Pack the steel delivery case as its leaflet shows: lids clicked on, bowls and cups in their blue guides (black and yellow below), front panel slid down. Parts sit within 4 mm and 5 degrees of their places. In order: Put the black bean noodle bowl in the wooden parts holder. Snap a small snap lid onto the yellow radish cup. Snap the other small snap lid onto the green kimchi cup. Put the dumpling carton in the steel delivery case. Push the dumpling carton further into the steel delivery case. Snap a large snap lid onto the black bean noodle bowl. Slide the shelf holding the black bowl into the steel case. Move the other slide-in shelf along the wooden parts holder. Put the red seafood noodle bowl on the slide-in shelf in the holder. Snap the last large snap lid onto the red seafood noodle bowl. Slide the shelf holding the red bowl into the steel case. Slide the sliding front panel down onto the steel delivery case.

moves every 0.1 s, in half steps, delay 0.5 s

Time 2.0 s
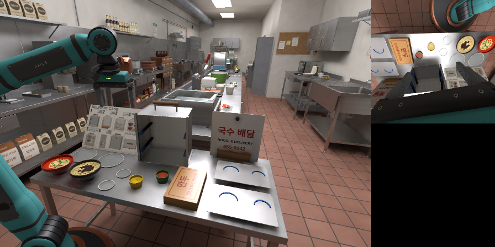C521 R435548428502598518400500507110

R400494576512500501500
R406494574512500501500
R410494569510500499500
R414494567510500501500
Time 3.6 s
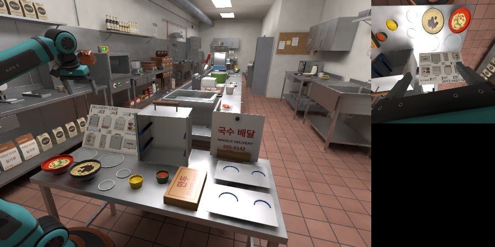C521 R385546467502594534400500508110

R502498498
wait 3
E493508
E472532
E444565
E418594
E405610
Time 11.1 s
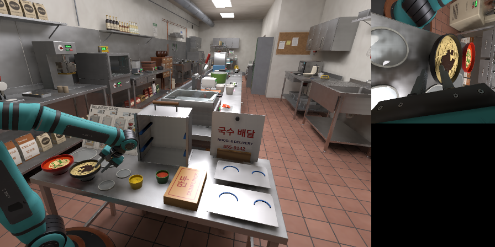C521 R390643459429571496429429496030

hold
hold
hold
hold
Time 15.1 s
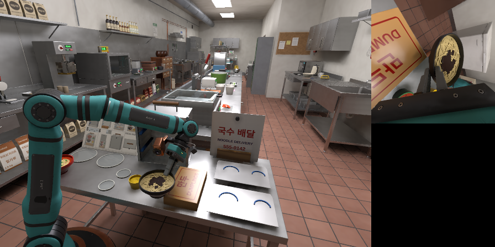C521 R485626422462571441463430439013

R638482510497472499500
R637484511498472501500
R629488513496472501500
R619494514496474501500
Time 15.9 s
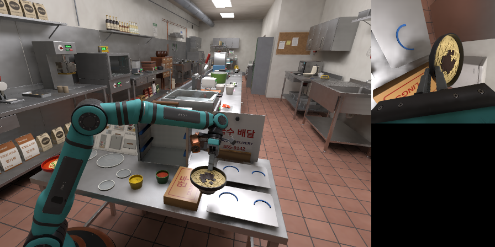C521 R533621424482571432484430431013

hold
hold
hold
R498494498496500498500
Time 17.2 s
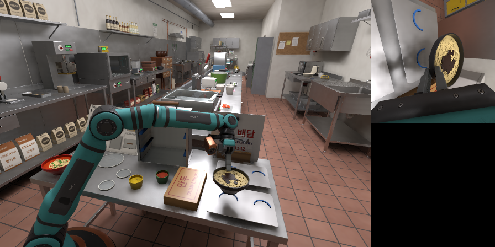C521 R551623427494570429495429430013

R498550494
R498550496
R498542500
R500532504
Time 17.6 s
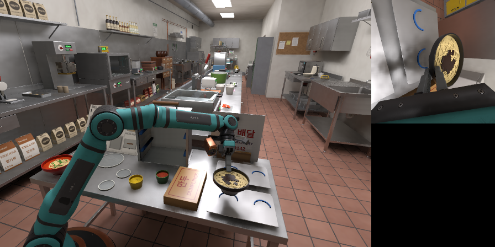C521 R551625427494570429495429430013

R500518506
R500510506
R500502504
hold
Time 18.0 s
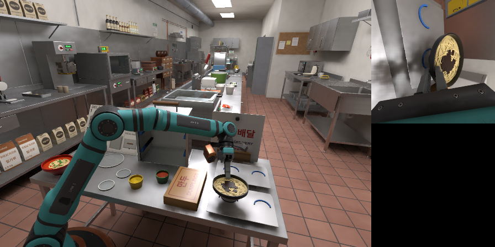C521 R551635427495570429495429430013

hold
hold
R498498500502500500515
hold
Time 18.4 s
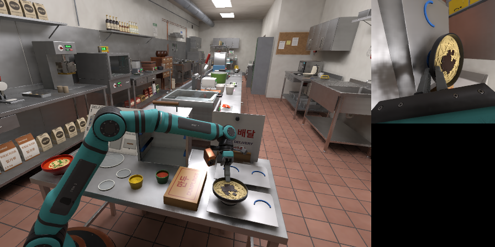C521 R552638428495570429495429430013

hold
hold
hold
hold
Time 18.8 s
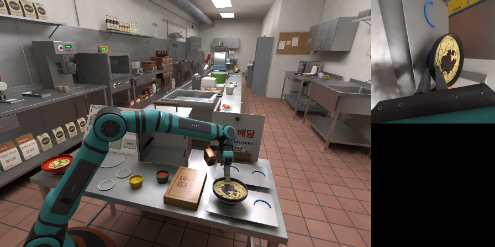C521 R552638428495570428495428431014

R498490506
R495480514502500498500
R484468525504504498500
R468460528508508495540
R444462521509514493540
R421470511513518490540
R395474500517524489535
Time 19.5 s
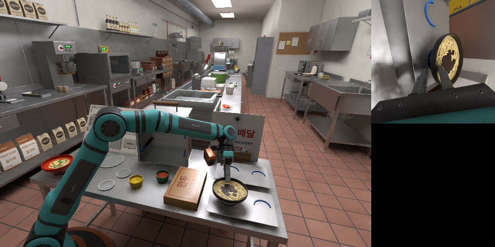C521 R552638429495570429495429430028

R378478496520528487500
R367480494521530488500
R364482493521530486500
R361484494522530486500
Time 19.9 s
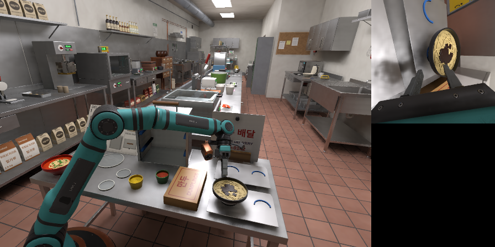C521 R547633433494573432491431428061

R361486495522530487500
R362490495523532487500
R361492497522532486500
R362494498523532487500
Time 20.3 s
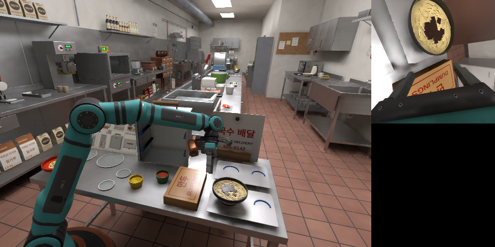C521 R528629433490580440475440424096

R362496500523532487500
R362500501522532486500
R363502503523532487500
R363506506523530486500
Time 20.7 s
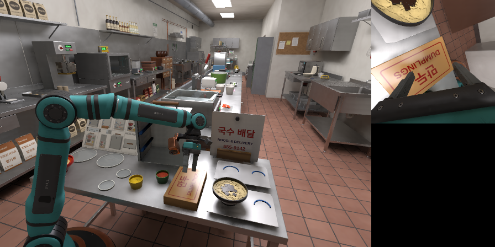C521 R505627432488587453457452423096

R363508509524530486500
R365512512522528487500
R366514513520528488500
R366518514518526489500
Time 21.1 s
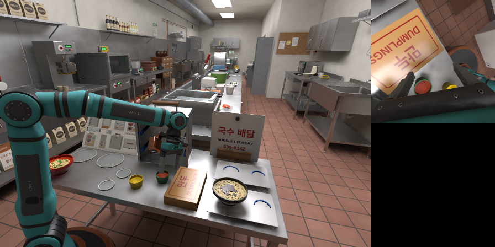C521 R482627432488593466439466428096

R368522514517524490500
R368524516515520491500
R367526517514518492500
R370528517513516494500
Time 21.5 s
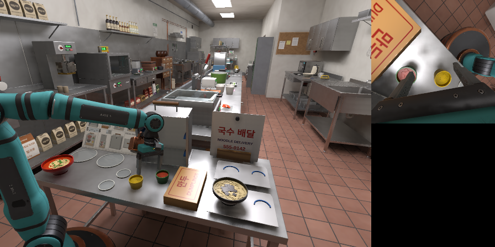C521 R456629434492598482423482438096

R372530516510514494500
R387530513509510496500
R406530508508508497500
R437528505505504498500
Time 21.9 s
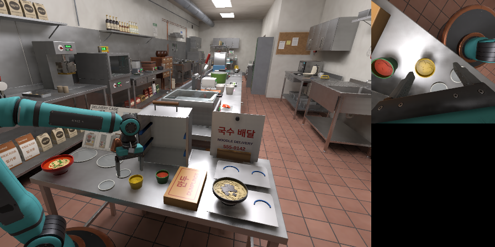C521 R436633436496600491415492447096

R465526503
hold
hold
hold
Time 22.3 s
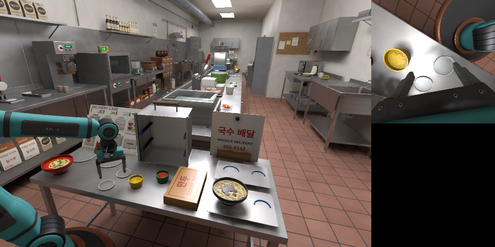C521 R412639439500600498411499455096

R501500498
hold
hold
hold
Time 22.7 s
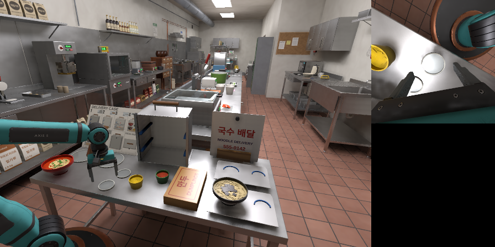C521 R406643440501600499410501456096

hold
R502500501
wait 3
R500508500
R500518500
R500532500502500501500
R502538501
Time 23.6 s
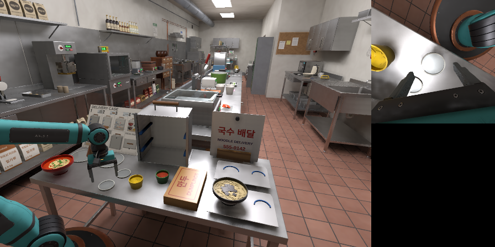C521 R406643440501600499410500456096

R502540501
R500538500
R500534500
R500526500
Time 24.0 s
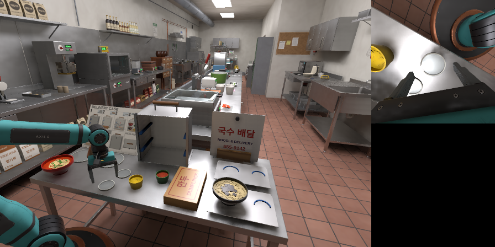C521 R406645440501600499410500456096

R501518498
R501508498
hold
hold
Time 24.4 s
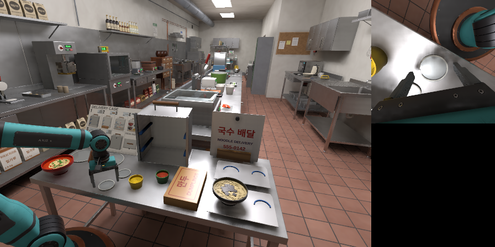C521 R406652441500600500410500456096

R500498500499500502460
R500498500499500502460
R500498500500500500460
R501498498500500500490
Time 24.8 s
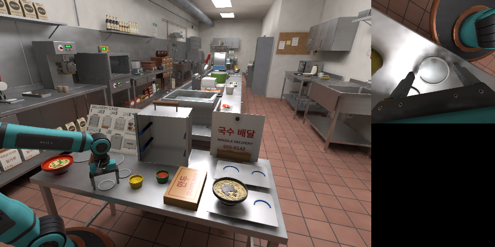C521 R406655441500600500410500456096

R499498497500500500490
R501500498500500500490
hold
hold
hold
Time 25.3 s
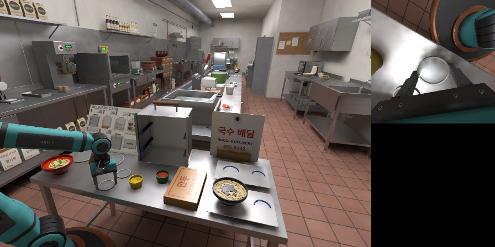C521 R406655441500600500410500456076

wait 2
R503486499
R505472498
R518458500
R536450499
R564438500
R587432500
R612434499
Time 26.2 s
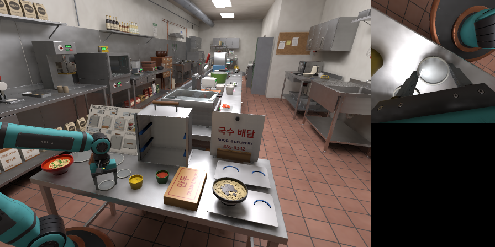C521 R406655441500600500410500456075

R623442498
R626460497
R616478499
R588500498
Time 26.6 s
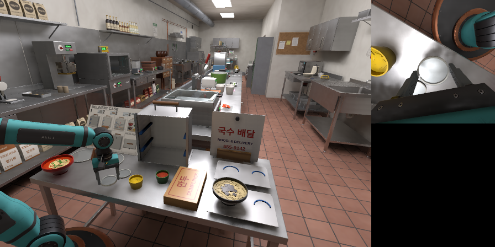C521 R411646441500600500410500456075

R555512500
R525514499
hold
hold
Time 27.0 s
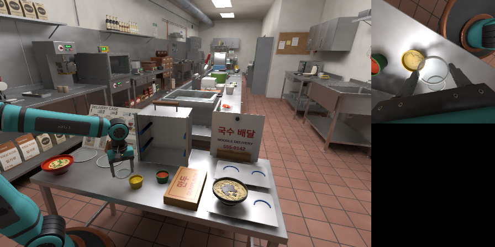C521 R434636441499600500410499456075

hold
hold
hold
hold
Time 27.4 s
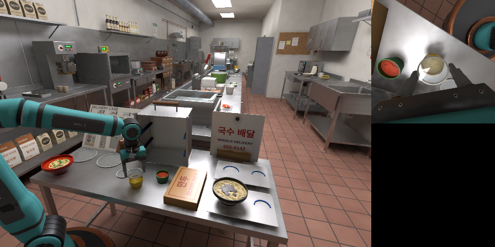C521 R443637441500600500410500456075

R496496498
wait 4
R500506500
R500516500
R500526500
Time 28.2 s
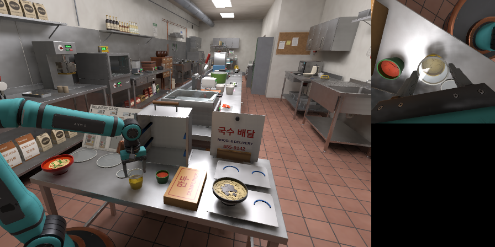C521 R443638441500600500410500456075

R498530499
R498528499
R498524499
R499520497
R499520497
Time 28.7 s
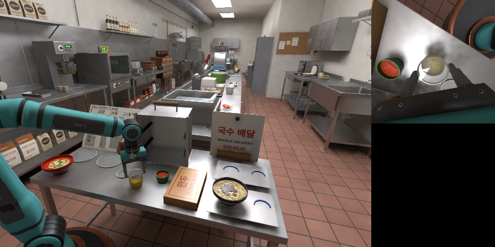C521 R443639441500600500410500456075

R499518497
R498514499
R498512499
hold
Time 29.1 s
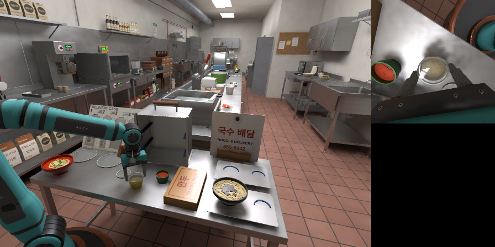C521 R443644441500600500410500456075

hold
R500504500
R500494500
R498478499
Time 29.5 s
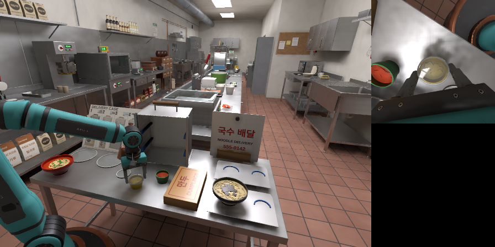C521 R443646441500600500410500456075

R499462497
R499458497
R499466497
R500478500
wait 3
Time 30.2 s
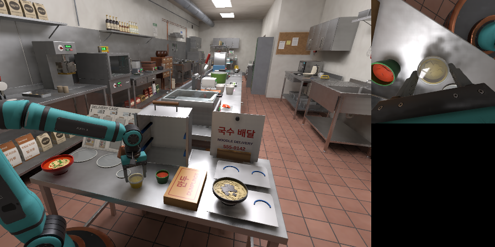C521 R443643441500600500410500456075

R507494495
R518490491
R536484484
R557476479
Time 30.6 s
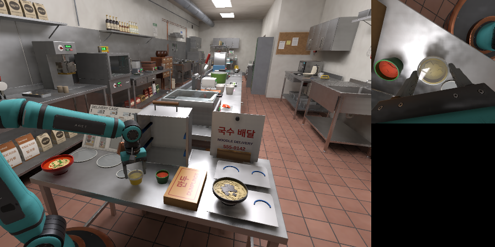C521 R443639441500600500410500456075

R581468470
R602462465
R615460460
R620460458
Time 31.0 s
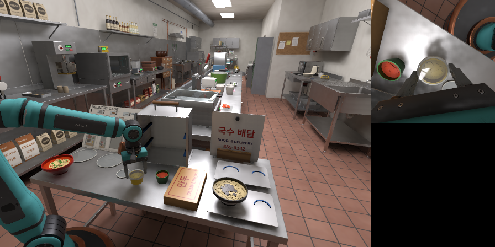C521 R446638440500600500410500456075

R623460458
R625462458
R627464459
R627466462501500498500
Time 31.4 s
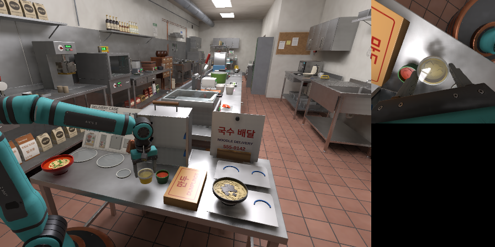C521 R459633436500600500410500456075

R627468462
R628470462
R629472463
R629474463
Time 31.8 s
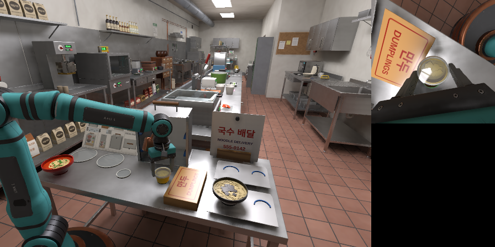C521 R480627429499600500410499456075

R628476465
R629478463
R630480466
R630482466
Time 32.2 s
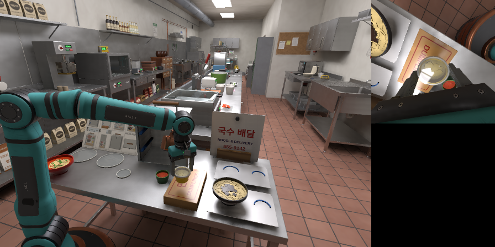C521 R505622422500600501410500456075

R630486466
R630488466
R630492466
R631496464
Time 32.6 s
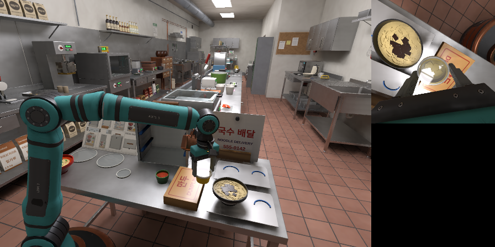C521 R525618417499600501410500456075

R630506466
R628516466
R620536468
R606552469
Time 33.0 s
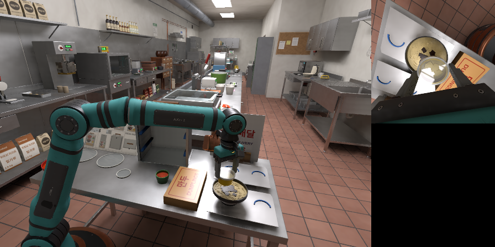C521 R548616412499600501410500456075

R579564479
R549566486
R523554493
R507538495
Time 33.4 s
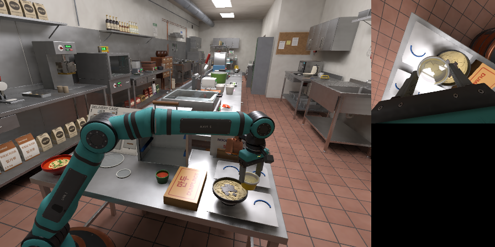C521 R573619405499600501410500456075

R501520498
R499508497
hold
hold
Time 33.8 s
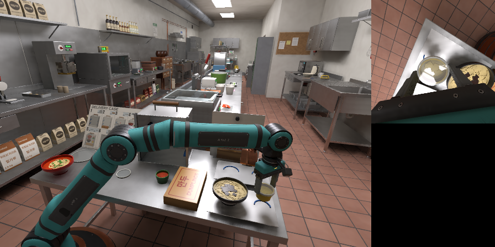C521 R584629403500600500410500456075

hold
R497502496
R496510494
R495520493
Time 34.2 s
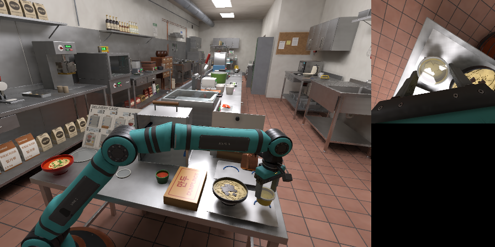C521 R584633402500600500410500456075

R495526493
R495526496
R497524501
R500516504
R501508507
